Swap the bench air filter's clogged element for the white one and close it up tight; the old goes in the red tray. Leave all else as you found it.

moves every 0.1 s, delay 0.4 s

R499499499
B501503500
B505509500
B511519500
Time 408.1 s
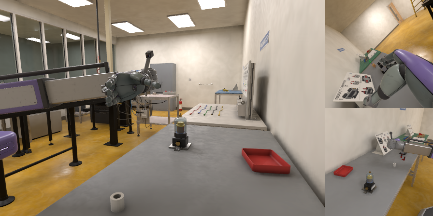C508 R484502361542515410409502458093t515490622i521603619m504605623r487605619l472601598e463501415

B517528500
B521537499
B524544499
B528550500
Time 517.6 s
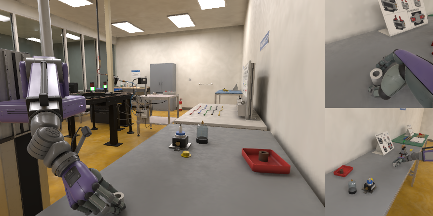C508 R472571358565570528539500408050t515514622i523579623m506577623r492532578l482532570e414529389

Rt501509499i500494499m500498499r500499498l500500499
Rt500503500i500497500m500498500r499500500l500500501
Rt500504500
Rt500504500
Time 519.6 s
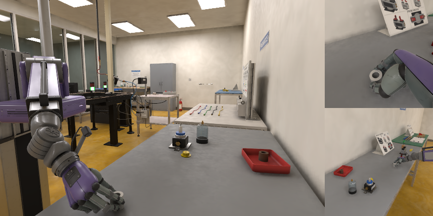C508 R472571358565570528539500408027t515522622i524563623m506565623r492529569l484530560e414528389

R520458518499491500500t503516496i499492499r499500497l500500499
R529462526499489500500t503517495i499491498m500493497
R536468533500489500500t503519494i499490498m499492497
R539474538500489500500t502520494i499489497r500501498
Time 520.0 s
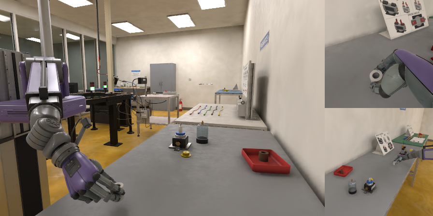C508 R474561360564571530543500410027t515522622i523563623m506565623r492528566l483531557e415520389

R539478541500488500500
R537482543500488500500m500492497
R537484545500488499500
R535487547500488499500
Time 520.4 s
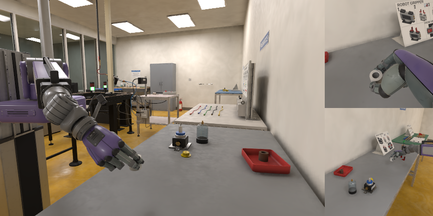C508 R487548372558572539555500417026t516523622i524564623m506564622r492528564l483531556e425509394

R533489549500488500500
R530490552500489500500
R527492553500489500500
R525493554500488499500
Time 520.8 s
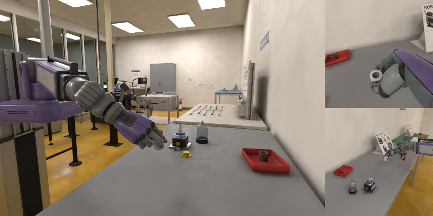C508 R501542390551572547568500427026t516523622i524563623m506564622r492529564l483531556e437504402

R522494555500488499500
R519495557501488500500
R516497557501489500500
R514498558500488500500
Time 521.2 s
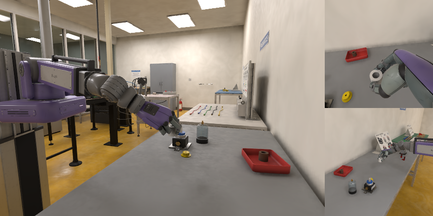C508 R512539411542573554579500438026t516523622i524563623m506564622r492529564l483531556e447501414

R511499559500488500500
R508500559500488500500
R505502559500489500500
R503504556500489500500
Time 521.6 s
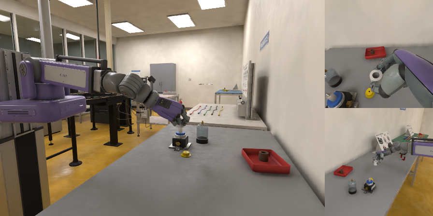C508 R519537434533573559587500451026t516523622i524563623m506564622r492529564l483531556e455500427

R502506547500490500500
R501508535500492499500
R500507521
R499503508501498500500
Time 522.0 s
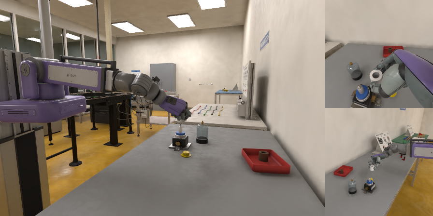C508 R522538458523574563594500465026t516523622i524563623m506564622r492529564l483531556e459500441

Rt502514496i498493498m500495498
hold
R500500500
R500501500
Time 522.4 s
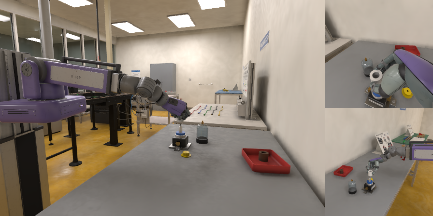C508 R522541468519574565596500472026t516523622i524563623m506564622r492529564l483531556e461502447

R502506500499500501500
R503511500498500502500
R502514500
R501513499
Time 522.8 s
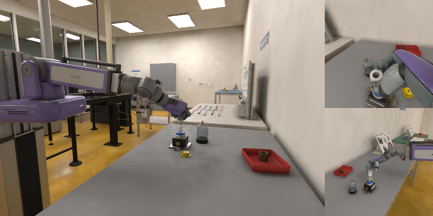C508 R522541468518574565596500473027t516523622i523564623m507565622r492529564l483531556e461502446

R500511499
R499510499
R499511500
R499513500
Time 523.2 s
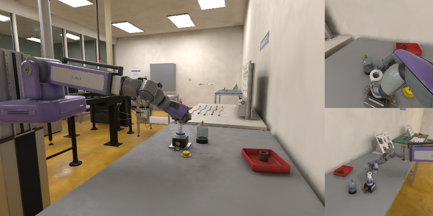C508 R523546468517575564596501473027t516523622i523564623m507565622r492529564l483531556e463506447

R500514500
R500513499
hold
R499503500t500514497i499492499
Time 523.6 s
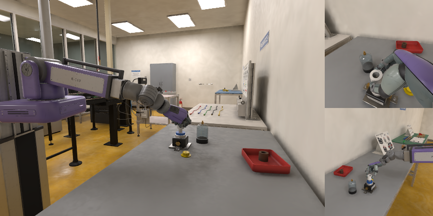C508 R523551468517575564596501473027t516523622i523564623m506565622r492529564l483531556e463509447

R499500500
hold
Rt500516496i499491498m500494498
Rt500509498i500496499m500497499
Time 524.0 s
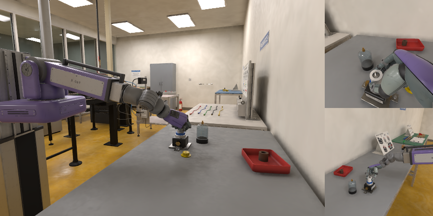C508 R523554468517575564596501472027t516523622i523564623m507565622r492529564l483531556e463512447

Rt500501500i500501500m500501500r500500499
Rt500499500r500500499
Ri499501500m500501500r499500500
R500500500t500499500i500501500m500501500r499500500
Rt500499500i500502500r500500499
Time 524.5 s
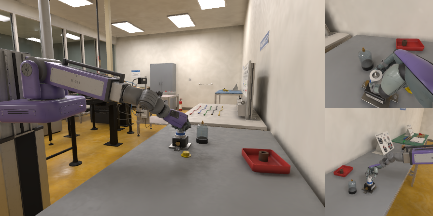C508 R523554468517575564596501473027t516522622i524564623m507565622r492529564l483531556e463512447

Rt500495500i500505500m500505500r500500501l500500501
Rt500493500i500511500m500510500r500500503l500501505
Ri500511500m500510500r499501509l500499507
Rt499498500l500501507
Rt499501500r500501505
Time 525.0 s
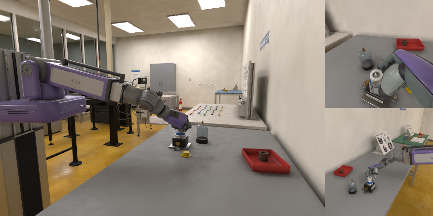C508 R523554468517575564596501473033t516519622i524567623m507568622r492529564l483531556e463512447

Rt499503500r500501503l500500505
Rr500501503l500500505
Rr500501503l500500505
Rr500501503l500501502
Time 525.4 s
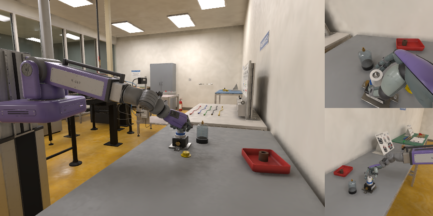C508 R523554468517575564596501473048t515515622i524578623m507577623r492530573l482531564e463512447

Rl500501502
Rl500501502
Rl500501502
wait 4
R499499499
hold
hold
hold
R499489499
R499479499t500501500i500499500
R500474497498498500500t500505499i500497500m499498500r500500499
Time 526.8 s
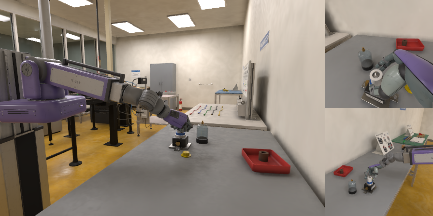C508 R523554468517575564596501473046t515517622i524578623m507577623r492531578l482532570e463512447

R501477494496496501500t500501500i500499500m499500500
R502485488493491502500t500506499i500497500m500497500
R502495482490488502500t500499500i500501500m500501500
R503503478487486502500
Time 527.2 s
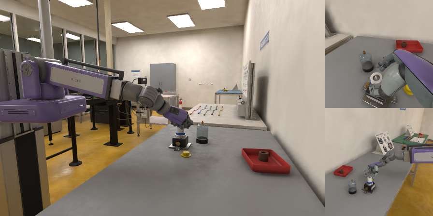C508 R523548467517576563596501473044t515518622i524577623m507577623r492531578l482532570e463507446

R503506477486485501500
R503508478486485500500
R503509478487485500500
R502511479487485499500
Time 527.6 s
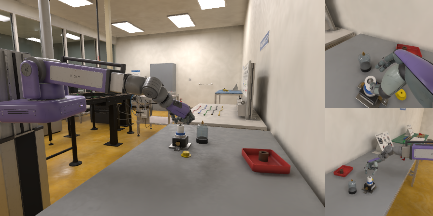C508 R523545461506584554599501487042t515520622i524576623m506577623r492531578l482532570e469502441

R502512480486485499500
R501514482486485498500
R502515483486485497500
R501516484487485496500
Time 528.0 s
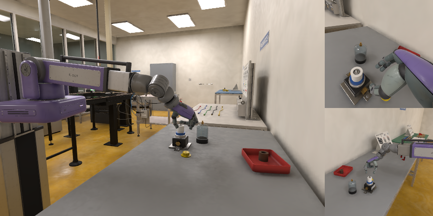C508 R524550452496592538600501508043t515519622i524577623m506577623r492531578l482532570e475501435

R501517486487485496500
R500519489488486495500
R499519492489487495500
R499516496491490495500
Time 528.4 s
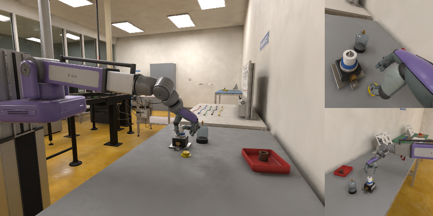C508 R525556444494598519596500529043t515519622i524577623m506577623r492531578l482532570e479504431

R499511498493493496500
R499505500496496498500
hold
hold
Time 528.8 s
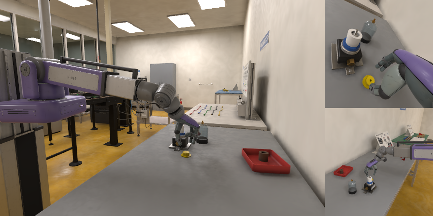C508 R525564440498600503589500545043t515519622i524577623m506577623r492531578l482532570e480509431

hold
R499509500
R499517500t500501501i500498500m500499501
R499519500t500502500m500499500
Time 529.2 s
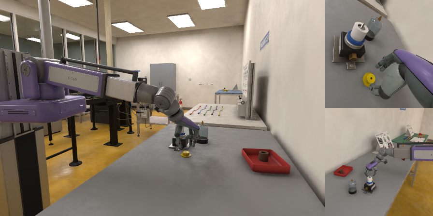C508 R525565440500600499588500548043t515519622i524577623m506577623r492531578l482532570e479510431

R499514500t501509498i500494499m500496499r500499498l501500499
R499508500t500501500i500499500m500499500r499500500l500500501
R499503500m500499500
Rr500500501
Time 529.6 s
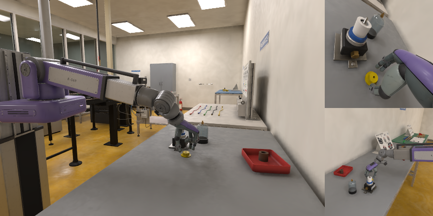C508 R525570440500600500588500548042t515519622i524576623m506577623r492531578l482532570e480514431

Rt500500501i500499500m500499500
Rt500504500i500495500m500495500
Rt500508500i500491500m500492500r500500499
Rt500506500i500494500m500490500
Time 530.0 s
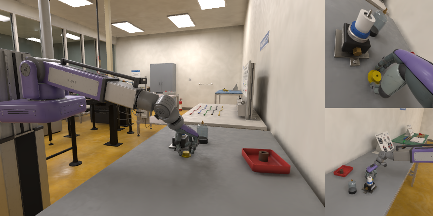C508 R525573440500600500588500548039t515521622i524575623m506575623r491531579l481532571e480516432

Rt500505500i500494500m500495500
Rt500504500i500495500m500495500
Rt500505498i500497499m500498499l501500500
Rt501508497i499496499m500496498r500499497l501500498
Rt501512497i499494499m500494498r500499496l502499497
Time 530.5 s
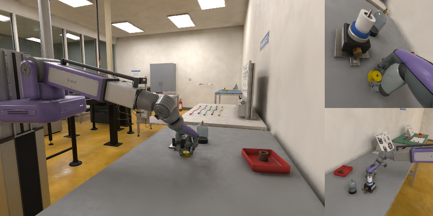C508 R525573440500600500588500548025t515527622i524567623m506567623r491531578l481532571e480516432

Rt501512497i499493499r500499496l502499496
Rt501513496i499492498m500493498r500499496l501499496
Rt501514496r500499496l501500497
Rt502515495i499491498m500492497r500499496l501500497
